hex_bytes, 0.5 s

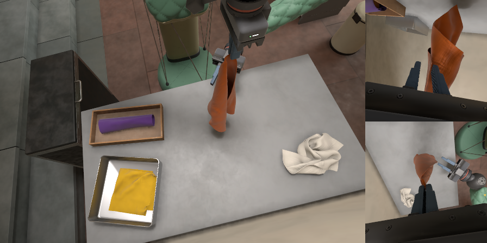R 79 378 306, 0 100 0, -22 -1 97, 3. L 62 648 388, -47 18 -87, 88 0 -47, 24. Base. Camera 830, -9 93 35, 99 10 0

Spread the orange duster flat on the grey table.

7FB8027FF800800800F2A7FC83B8E7800800800C84800800800
